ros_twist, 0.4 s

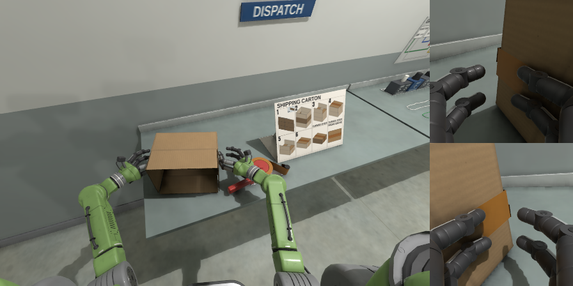R 615 -84 100, 77 62 -16, 60 -79 -13, 35, tips 19 -25 146, 18 26 147, -18 26 146, -18 -20 146. L 625 244 99, 78 -61 -13, -60 -79 9, 35, tips 18 25 146, 18 -26 147, -18 -26 147, -18 20 145. Base. Camera 114 -5 696, 70 -5 -72, -7 -100 0

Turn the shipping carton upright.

right_twist: {linear: {x: 0.003, y: 0.000, z: 0.027}, angular: {x: 0.02, y: 0.67, z: -0.01}}
right_gripper: {position: 0.037}
right_thumb: {thumb_x: 0.000, thumb_y: 0.000, thumb_z: 0.000}
right_index: {index_x: 0.000, index_y: 0.000, index_z: 0.000}
right_middle: {middle_x: 0.000, middle_y: 0.000, middle_z: 0.000}
right_ring: {ring_x: 0.000, ring_y: -0.010, ring_z: 0.002}
left_twist: {linear: {x: 0.004, y: -0.002, z: 0.029}, angular: {x: 0.03, y: 0.62, z: -0.01}}
left_gripper: {position: 0.037}
left_thumb: {thumb_x: 0.000, thumb_y: 0.002, thumb_z: 0.002}
left_index: {index_x: 0.000, index_y: 0.000, index_z: 0.000}
left_middle: {middle_x: 0.000, middle_y: 0.000, middle_z: 0.000}
left_ring: {ring_x: 0.000, ring_y: 0.011, ring_z: 0.001}
cmd_vel: {linear: {x: 0.000, y: 0.000}, angular: {z: 0.000}}
